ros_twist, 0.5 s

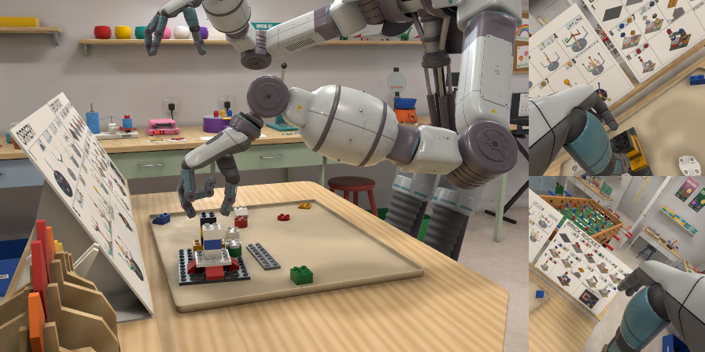R 650 -300 428, 0 0 -100, 100 0 0, 119, tips 21 -14 152, 30 130 154, 6 130 155. L 748 207 103, 1 -1 -100, -98 21 -1, 29, tips 21 -24 153, 22 -92 154, 9 -54 87. Camera 1064 1140 390, -42 -88 -22, -90 43 -1

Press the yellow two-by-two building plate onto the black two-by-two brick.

right_twist: {linear: {x: 0.000, y: 0.000, z: 0.000}, angular: {x: 0.00, y: 0.00, z: 0.00}}
right_gripper: {position: 0.119}
right_thumb: {thumb_x: 0.000, thumb_y: 0.000, thumb_z: 0.000}
right_index: {index_x: 0.000, index_y: 0.000, index_z: 0.000}
right_middle: {middle_x: 0.000, middle_y: 0.000, middle_z: 0.000}
left_twist: {linear: {x: 0.001, y: 0.000, z: 0.003}, angular: {x: 0.00, y: 0.00, z: 0.00}}
left_gripper: {position: 0.041}
left_thumb: {thumb_x: 0.000, thumb_y: 0.018, thumb_z: 0.004}
left_index: {index_x: -0.003, index_y: -0.023, index_z: 0.004}
left_middle: {middle_x: -0.002, middle_y: -0.001, middle_z: 0.006}
